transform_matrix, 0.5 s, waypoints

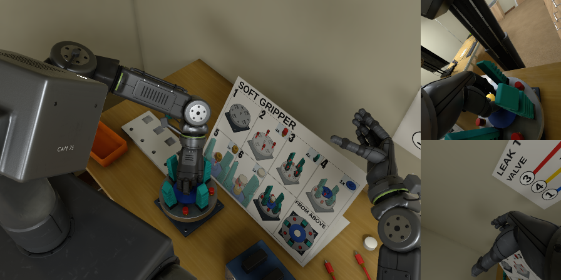R 514 -229 443, 17 97 17, 98 -15 -15, 81, tips 13 -10 103, 18 89 104, 3 90 105, -11 90 102, -24 88 86. L 417 80 110, 0 0 -100, 90 44 0, 13, tips 22 -28 103, 20 -53 104, 5 -56 105, -8 -36 48, -18 -35 43. Base. Camera -19 -284 998, 52 35 -78, 56 -83 0
right matrix: 0.115 0.978 0.175 0.514 -0.195 -0.150 0.969 -0.229 0.974 -0.145 0.173 0.443; gripper: 0.081; thumb: 0.013 -0.010 0.103; index: 0.018 0.089 0.104; middle: 0.003 0.090 0.105; ring: -0.011 0.090 0.102; little: -0.024 0.088 0.086
left matrix: -0.437 0.899 -0.002 0.417 0.899 0.437 -0.005 0.080 -0.003 -0.004 -1.000 0.110; gripper: 0.013; thumb: 0.022 -0.028 0.103; index: 0.020 -0.053 0.104; middle: 0.005 -0.056 0.105; ring: -0.008 -0.036 0.048; little: -0.018 -0.035 0.043
base: 0.000 0.000 0.000

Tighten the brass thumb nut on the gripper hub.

right matrix: 0.114 0.978 0.175 0.515 -0.196 -0.150 0.969 -0.231 0.974 -0.145 0.174 0.443
left matrix: -0.941 0.339 0.002 0.419 0.339 0.941 0.006 0.077 0.000 0.006 -1.000 0.111; gripper: 0.035; thumb: 0.012 -0.015 0.105; index: 0.020 -0.062 0.105; middle: 0.005 -0.062 0.105; ring: -0.008 -0.034 0.054; little: -0.018 -0.033 0.047
